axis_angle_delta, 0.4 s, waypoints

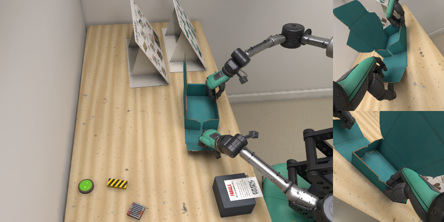R 601 -85 53, -9 -7 -99, 92 38 -11, 0, tips 14 39 124, 21 53 125, 3 50 125, -13 47 121, -27 49 110. L 584 187 38, 9 -9 -99, -65 75 -13, 25, tips 17 -19 106, 16 -75 107, 7 -44 74, -10 -40 66, -21 -39 59. Base. Camera 608 916 1001, 14 -67 -73, -97 -23 2

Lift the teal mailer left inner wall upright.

right position: -0.2 0.4 -0.7; rotation: 0.46 0.83 0.33 0.8; thumb: 0.6 3.3 -1.7; index: -0.1 -1.6 -0.8; middle: 0.2 -1.0 -0.5; ring: 0.2 -0.4 -0.2; little: 0.0 0.1 0.0
left position: 1.0 -4.8 2.3; rotation: -0.93 -0.35 0.12 1.7; gripper: 2.0; thumb: 0.5 -0.6 -0.3; index: 0.0 0.1 0.0; middle: 0.0 0.1 0.1; ring: 0.0 0.0 0.0; little: 0.1 0.0 0.0
base: 0.0 0.0 -0.1
